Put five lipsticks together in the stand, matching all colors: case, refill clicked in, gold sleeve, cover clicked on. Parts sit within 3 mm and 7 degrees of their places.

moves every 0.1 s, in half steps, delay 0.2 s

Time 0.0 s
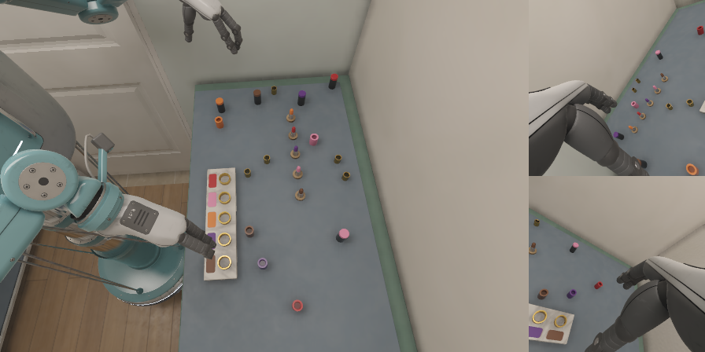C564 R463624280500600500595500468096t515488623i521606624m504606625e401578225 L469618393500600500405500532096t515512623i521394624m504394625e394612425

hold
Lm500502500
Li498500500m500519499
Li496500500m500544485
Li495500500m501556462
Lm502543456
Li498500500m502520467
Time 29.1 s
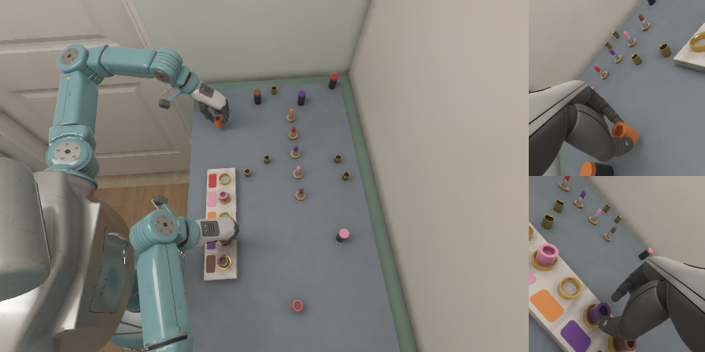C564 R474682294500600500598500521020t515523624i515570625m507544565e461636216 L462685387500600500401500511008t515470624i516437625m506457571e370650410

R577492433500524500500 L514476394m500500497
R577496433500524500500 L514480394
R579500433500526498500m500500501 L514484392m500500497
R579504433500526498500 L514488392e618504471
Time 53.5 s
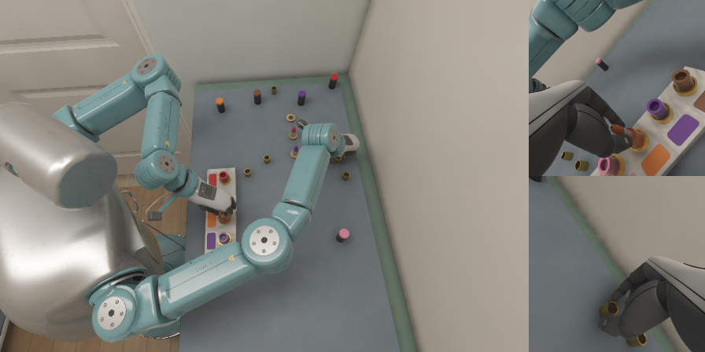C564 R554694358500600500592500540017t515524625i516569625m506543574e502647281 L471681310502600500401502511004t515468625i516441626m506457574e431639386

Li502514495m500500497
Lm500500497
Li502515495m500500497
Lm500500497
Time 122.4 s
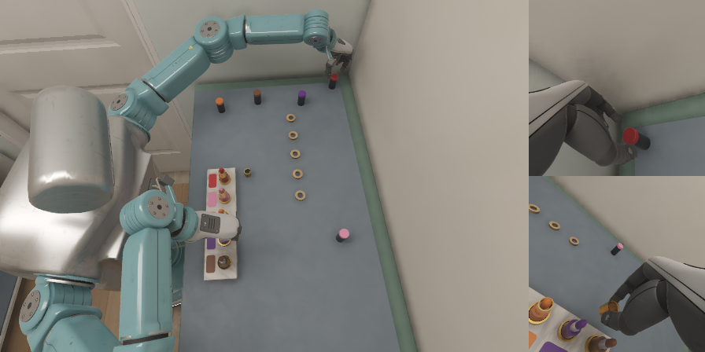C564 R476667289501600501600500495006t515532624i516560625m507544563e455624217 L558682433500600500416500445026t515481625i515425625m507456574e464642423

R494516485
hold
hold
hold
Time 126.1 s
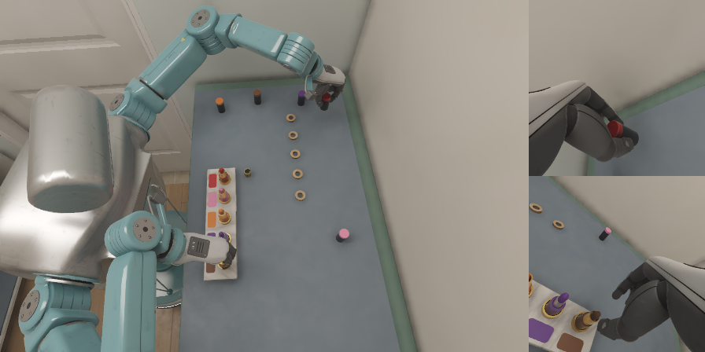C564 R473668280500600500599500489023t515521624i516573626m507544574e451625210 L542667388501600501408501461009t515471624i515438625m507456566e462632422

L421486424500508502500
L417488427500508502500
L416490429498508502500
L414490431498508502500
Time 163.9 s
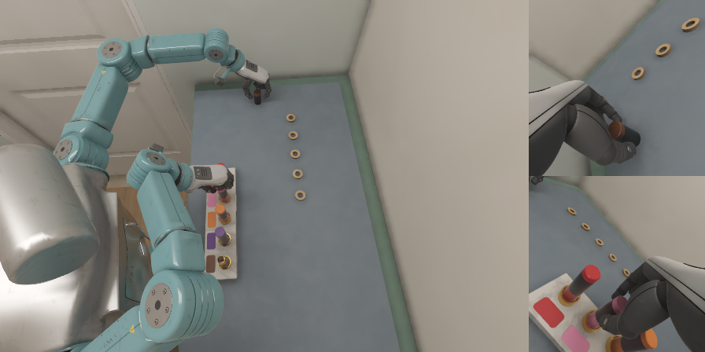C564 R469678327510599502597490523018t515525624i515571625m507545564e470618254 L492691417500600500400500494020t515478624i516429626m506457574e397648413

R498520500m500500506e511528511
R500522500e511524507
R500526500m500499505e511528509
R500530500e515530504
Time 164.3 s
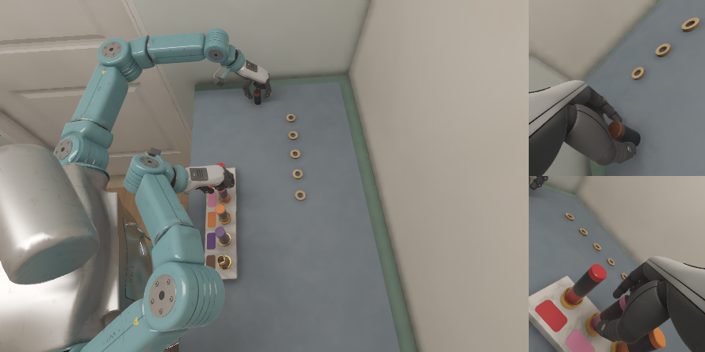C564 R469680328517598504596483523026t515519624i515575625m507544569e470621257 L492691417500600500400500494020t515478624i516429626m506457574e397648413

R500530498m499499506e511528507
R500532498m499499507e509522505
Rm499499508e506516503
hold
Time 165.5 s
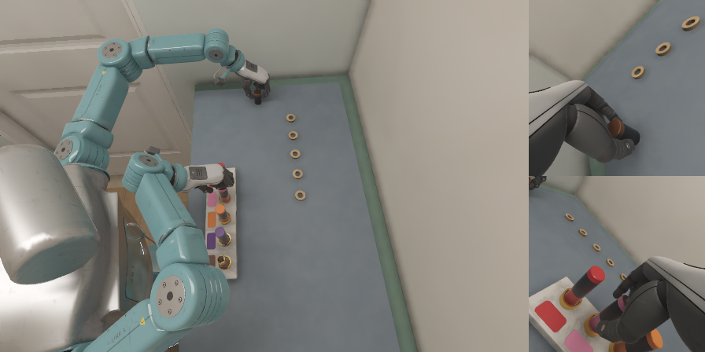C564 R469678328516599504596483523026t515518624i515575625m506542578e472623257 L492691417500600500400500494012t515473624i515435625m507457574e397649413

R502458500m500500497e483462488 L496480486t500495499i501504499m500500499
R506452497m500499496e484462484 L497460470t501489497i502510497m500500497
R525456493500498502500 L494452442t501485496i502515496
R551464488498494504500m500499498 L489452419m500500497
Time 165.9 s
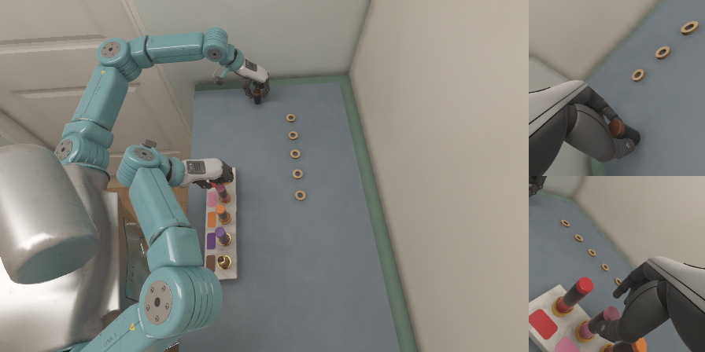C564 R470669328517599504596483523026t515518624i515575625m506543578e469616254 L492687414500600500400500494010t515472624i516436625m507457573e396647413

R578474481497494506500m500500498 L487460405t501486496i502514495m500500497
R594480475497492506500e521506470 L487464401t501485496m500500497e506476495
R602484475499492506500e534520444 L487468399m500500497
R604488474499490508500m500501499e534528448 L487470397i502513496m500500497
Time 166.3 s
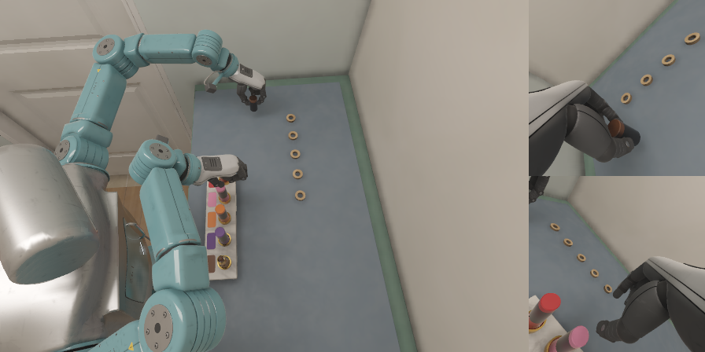C564 R481663325513599503596487526026t515518624i515575625m506543576e472616248 L490679398500600500400500494009t515471624i515437625m507457570e396645412

R604494474499490508500e528526459 L487474397
R602496475497492506500 L487476397m500500497
R602498475497492506500m500500499 L487476397
R602502475499492506500 L487478397i502514496m500500497
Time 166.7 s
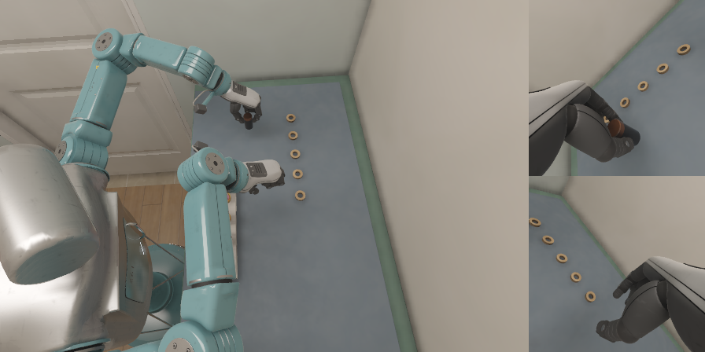C564 R503661319507600502594493533027t515518624i515575625m506544575e478621237 L486672376500600501400500493009t515471624i515437625m507456567e399639411

R594508477499492506500 L487480397
R582512479498492504500 L486480395e549458468
R555520488498494502500 L484482395m500499499e550452460
R529524493 L484482395e551448452
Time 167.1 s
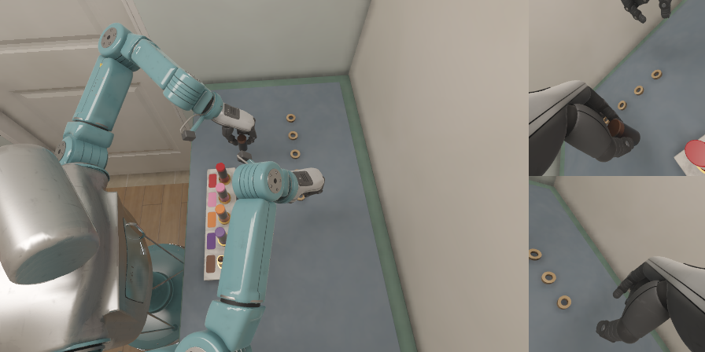C564 R524662314501600500592499539026t515518624i515575625m506544574e482626234 L483668354500600501400500494009t515471624i515437625m507456564e408632406

R510518499500500500500 L486484395e552450446
L486484395e554454440
L486486395e553456432
L486488395e550456424
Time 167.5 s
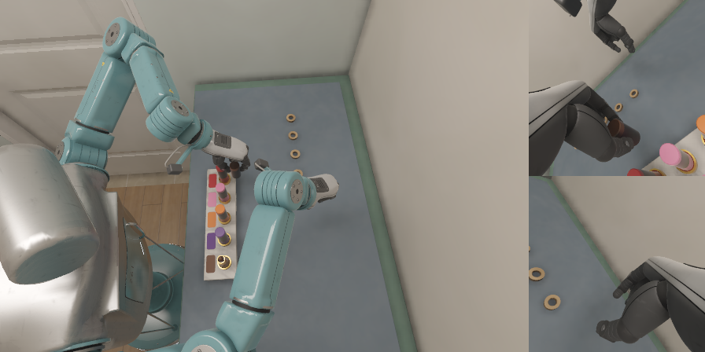C564 R530666312500600500591500540026t515518624i515575625m506544574e483630234 L480664331500600501400500494010t515471624i515437625m507456563e419621396

L486490395e546458420
R500500500 L486492393e543464415
L486494393e538468409
L486498395e532474408
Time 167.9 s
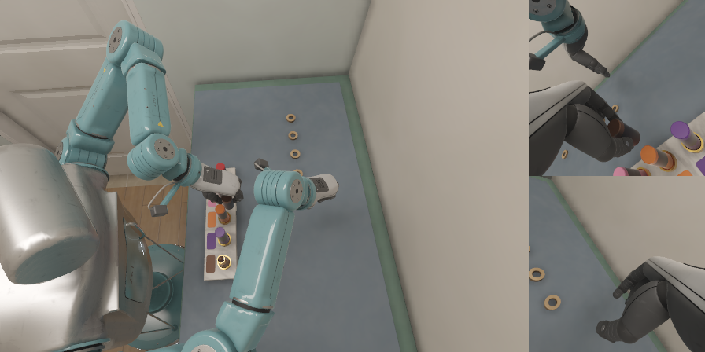C564 R529665312500600500591500540026t515518624i515575625m506544574e483630234 L477661309500600501400500493010t515471624i515437625m507456563e430612380

L487504403e526480411
L488512413e521488421
L491520441
L494528468
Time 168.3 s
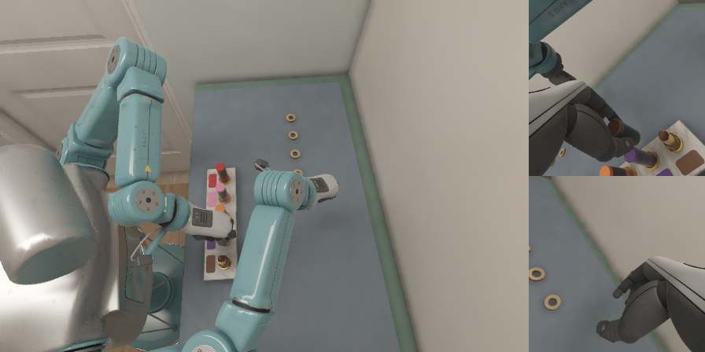C564 R530665312500600500592500540026t515518624i515575625m506544574e483630234 L474662285500600501400500493010t515471624i515437625m507455563e438605355

L499520490
L500508498498502500500
hold
L500500500
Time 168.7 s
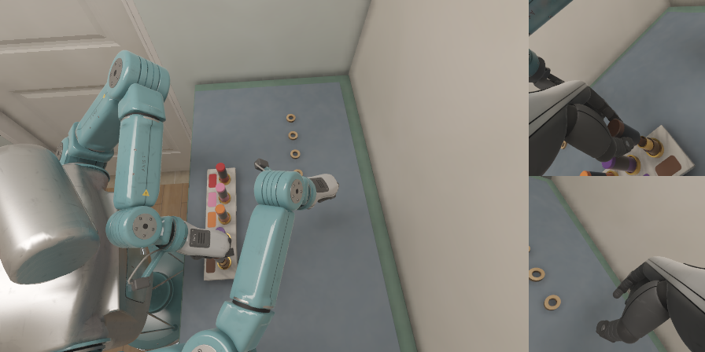C564 R530665312500600500591500540026t515518624i515575625m506544574e483630234 L473666280500600500400500494010t515471624i515437625m507456563e440606351

hold
L500506500
L498514500
L498520500
L500520500
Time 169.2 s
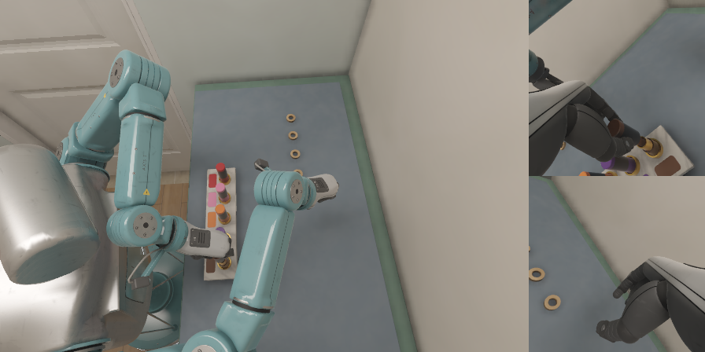C564 R530665312500600500592500540026t515518624i515575625m506544574e483630234 L473666280500600500400500494010t515471624i515437625m507455563e440607352

L500518500
L500514500
L500510500
L500510500
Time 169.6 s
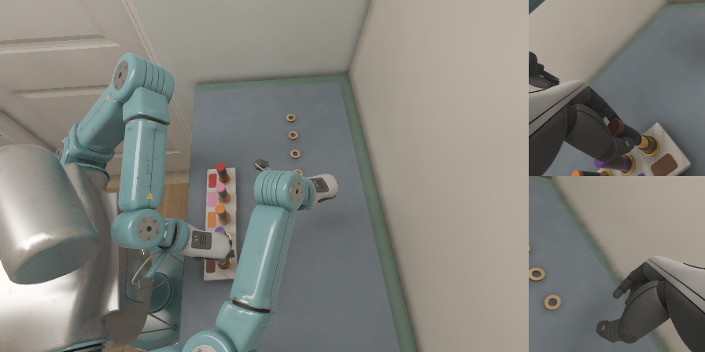C564 R530666312500600500592500540026t515518624i515575625m506544574e483630234 L473670280500600500400500494010t515471624i515437625m507455563e441608351

L500510500
L500510500
hold
hold
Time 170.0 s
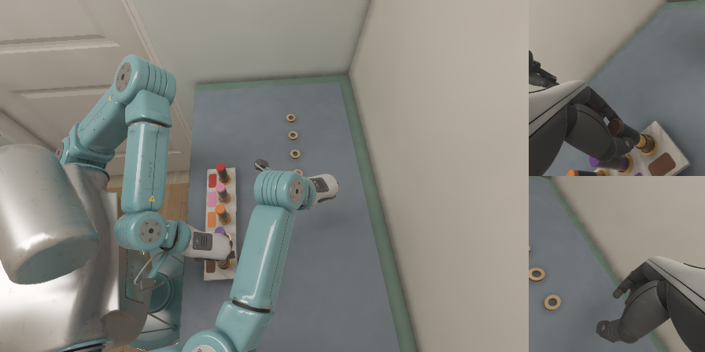C564 R530666312500600500592500540026t515518624i515575625m506544574e483630234 L473673280500600500400500494010t515471624i515437625m507455563e442609351

hold
L500508500
L500516500
L500520500
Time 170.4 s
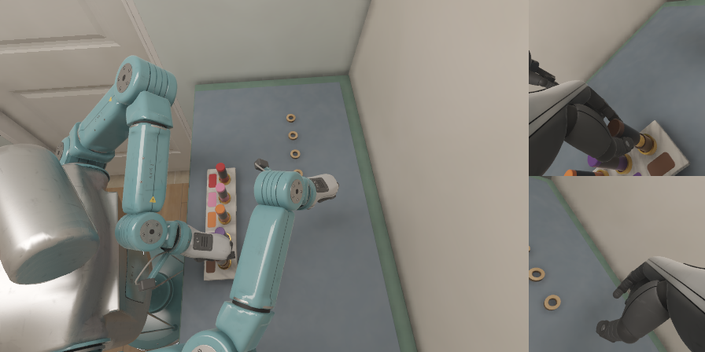C564 R529665312500600500592500540026t515518624i515575625m506544574e483630234 L473674280500600500400500494010t515471624i515437625m507455563e442609351

L500516500t501489497i502511496
L500512500t500496499i500504499
L500508500t500501500i500499500
Lt500501500i500499500
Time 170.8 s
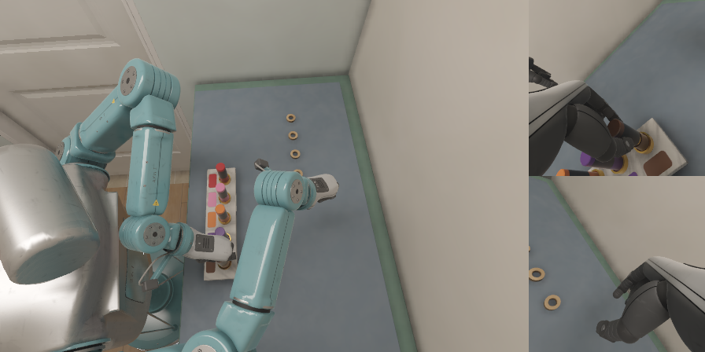C564 R530666312500600500592500540026t515518624i515575625m506544574e483630234 L473677280500600500400500494010t515471624i515437625m507455563e443610350

L500500498502500498500t500502500i500498500
L497500492501500488500t500502500i500498500e492486483
L495500489502500478500t500506500i500494500m500500502
L495504489501500476500t500508500i500491500m500501506
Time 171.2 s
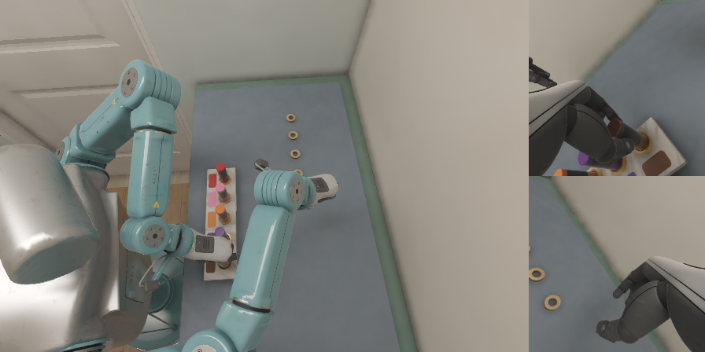C564 R530666313500600500592500540026t515518624i515575625m506544574e483630234 L473678280501600500400501494013t515473624i515434625m507455563e444611350

L495510491502500480500m500502507
L497516494m499501507
L500520496m499500506e513514492
L500522500m500500502e520526498
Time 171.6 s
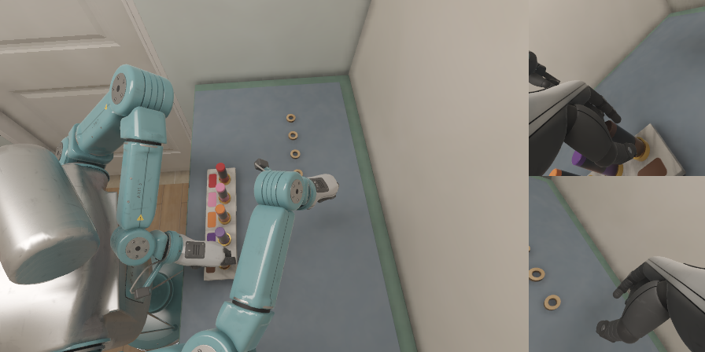C564 R530666312500600500592500540026t515518624i515575625m506544574e483630234 L472679278517599501402517495024t515480624i515426625m507457569e442607344

L498528500m500499503e522528500
L500530500500500502500m500499504e522530500
L498532500m500499505e520526502
Le516522498
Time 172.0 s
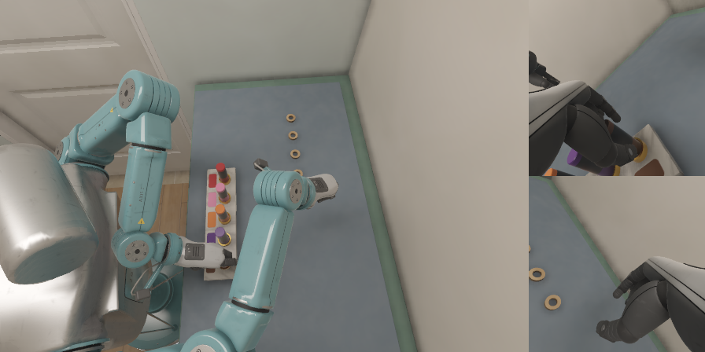C564 R529665313500600500591500540026t515518624i515575625m506544574e483630234 L473680277519598501402519494025t515481624i515425625m506456568e445610343

Lm500500507
Lm500500508
Lm500500509
L498528502m499500510
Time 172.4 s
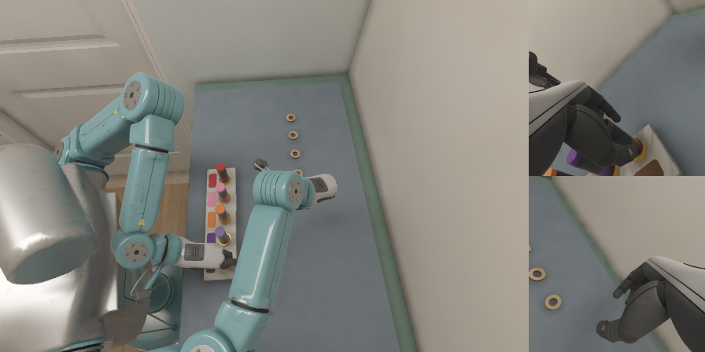C564 R529665312500600500592500540026t515518624i515575625m506544574e483630234 L473681277520598501402520494026t515482624i515425625m506455568e446612344

L498516502m499500511e513520505
L500502502m499500511e517528512
L502490502m500499511
L502480502m500500511
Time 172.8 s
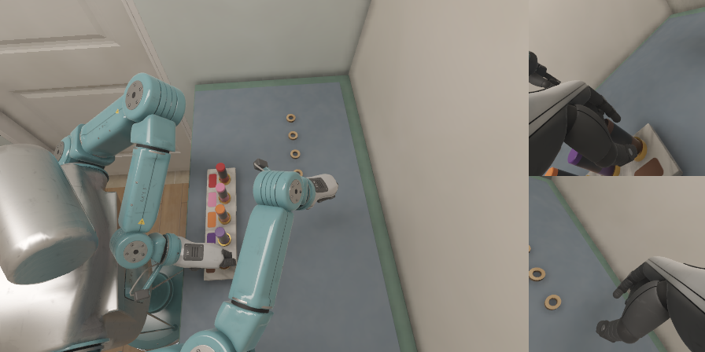C564 R529666312500600500592500540026t515518624i515575625m506544574e483630234 L472680277519598502402519494026t515482624i515425625m506456571e447613344

L500472500
L500466502m500499501
L501460506m500499495
L502454514m500499494
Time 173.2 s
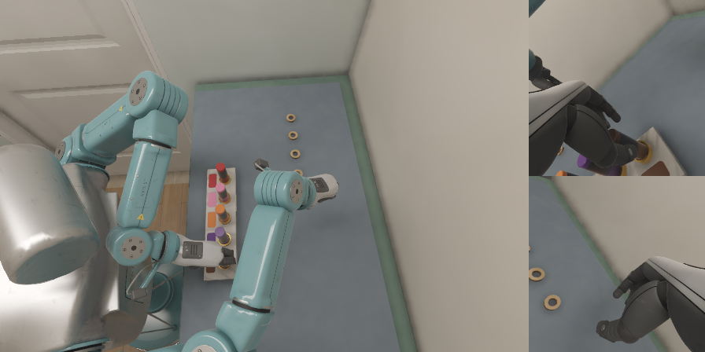C564 R530665312500600500592500540026t515518624i515575625m506544574e483630234 L472675278517598501402517494026t515482624i515425625m506456583e447614346

L504452540498498502500
L506456570498496504500m500501498
L508464590500496504500m500501498
L511470597501494506500t500503500i500497500e462504595
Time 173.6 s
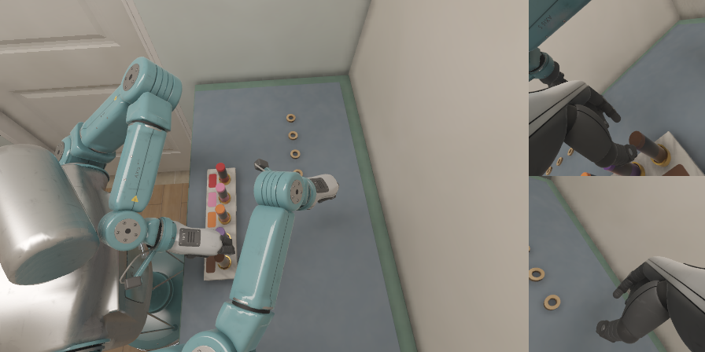C564 R530665312500600500592500540026t515518624i515575625m506544574e483630234 L473664286516599501402516493026t515482624i515425625m506455577e443611357

L509474600499494506500t500504500i500496500m500501498
L509476602501494506500
L509480604501494506500
L511484603501494506500
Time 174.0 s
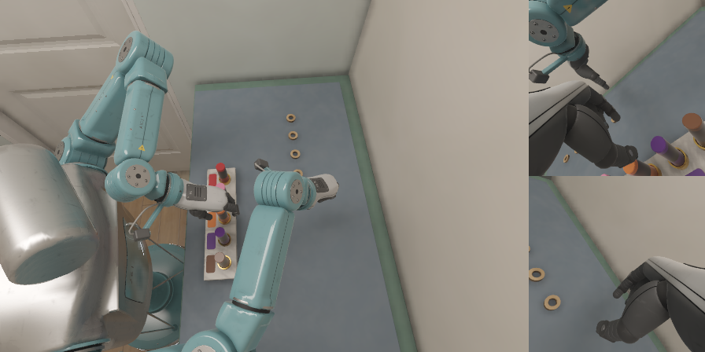C564 R529665312500600500592500540026t515518624i515575625m506544574e483630234 L475659304513599500401513489030t515484624i515422625m506456575e436613372

L509486604500496504500e444530573
L509486604500496504500e441530567
L509486604499494506500e442532559
L509488604499494506500
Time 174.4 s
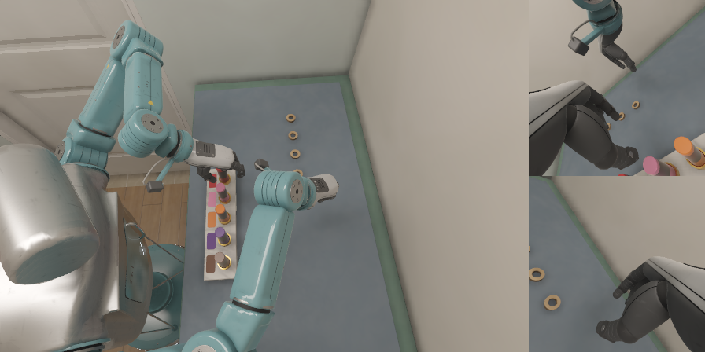C564 R530666312500600500592500540026t515518624i515575625m506544574e483630234 L477655329509600501401509486031t515485624i515421625m506457574e422621394

L511490603501494506500
L511490603500494504500
L509494604500494504500
L509496602501494506500
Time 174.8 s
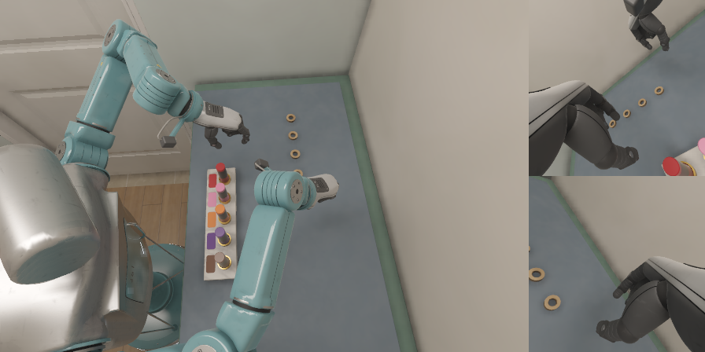C564 R530665312500600500592500540026t515518624i515575625m506544574e483630234 L479652352504600500402504481031t515485624i515421625m506457574e412629403

L511500595501494506500e468520518
L509506581500496504500e470518515
L506514556e477514511
L504520532500498502500e487512508
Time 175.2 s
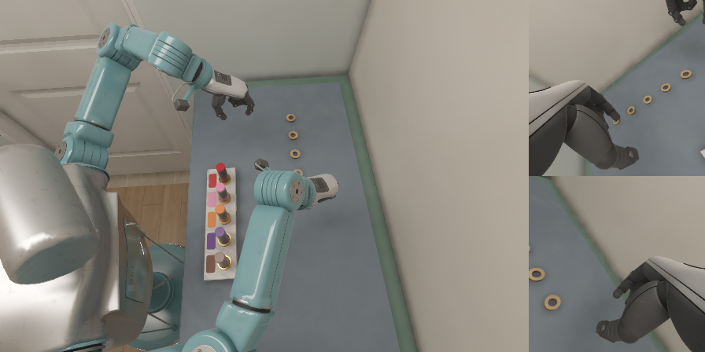C564 R530665312500600500592500540026t515518624i515575625m506544574e483630234 L481652372501600500403501478031t515485624i515421625m506457574e404634408

L502514514
hold
hold
hold
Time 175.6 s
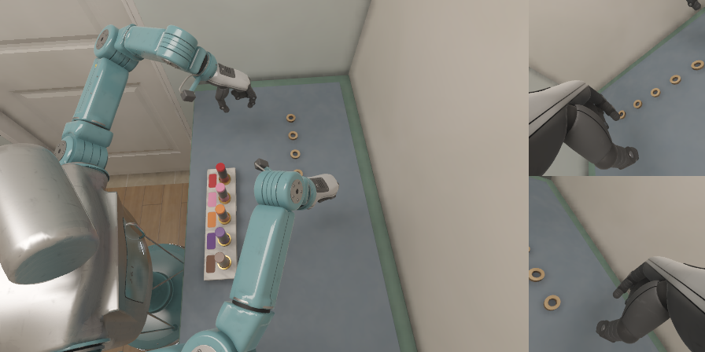C564 R529665312500600500592500540026t515518624i515575625m506544574e483630234 L481655376500600500403500477031t515485624i515421625m506457574e402635409

hold
hold
hold
hold
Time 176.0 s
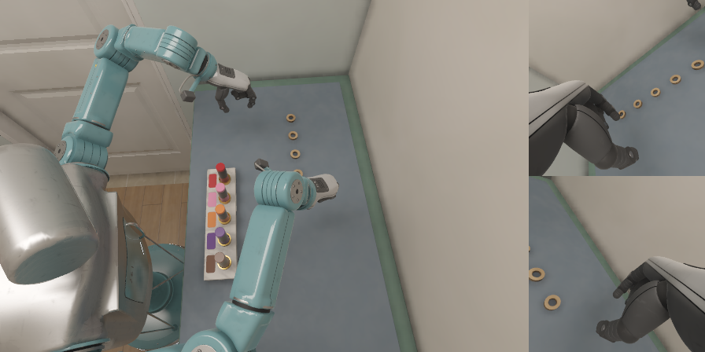C564 R530666312500600500592500540026t515518624i515575625m506544574e483630234 L481655376500600500403500477031t515485624i515421625m506457574e402636409

hold
hold
hold
hold
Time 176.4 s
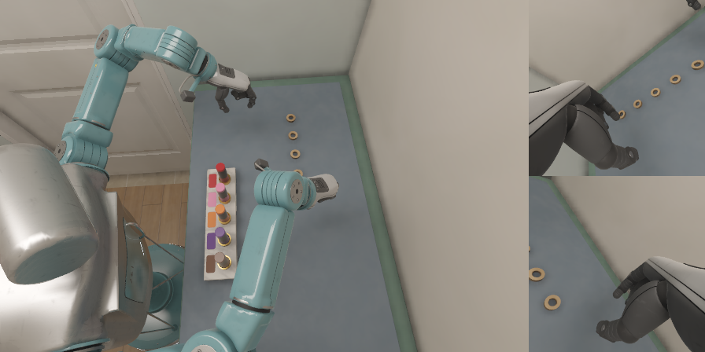C564 R530666312500600500592500540026t515518624i515575625m506544574e483630234 L481655376500600500403500477031t515485624i515421625m506457574e402636409

done
